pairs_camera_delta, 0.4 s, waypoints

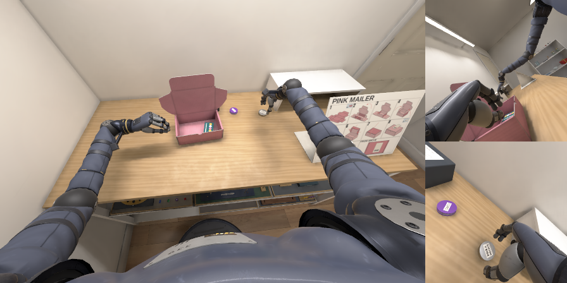R 306 -197 817, 0 58 81, -13 -81 58, 63, tips 15 8 124, 23 86 125, 7 86 125, -10 40 66, -22 39 60. L -211 -54 644, 77 24 59, -61 55 57, 5, tips 15 -36 125, 23 -57 125, 6 -57 126, -10 -40 66, -21 -39 60. Base. Head -10 55. Camera 1412, 0 -58 -81

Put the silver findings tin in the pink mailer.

R: position x=+3 y=+15 z=+44 rotation rx=-0.1 ry=+0.0 rz=+0.0 grip=+8 thumb thumb_x=+0 thumb_y=-4 thumb_z=+0 index index_x=+0 index_y=+4 index_z=+0 middle middle_x=+0 middle_y=+4 middle_z=+0 ring ring_x=+0 ring_y=+0 ring_z=+0 little little_x=+0 little_y=+0 little_z=+0 | L: position x=+0 y=+0 z=+0 grip=+1 thumb thumb_x=+1 thumb_y=-1 thumb_z=-1 index index_x=+0 index_y=+0 index_z=+0 middle middle_x=+0 middle_y=-1 middle_z=+0 ring ring_x=+0 ring_y=+0 ring_z=+0 little little_x=+0 little_y=+1 little_z=+0 | base forward=+0 left=+0 turn_left=+0.0
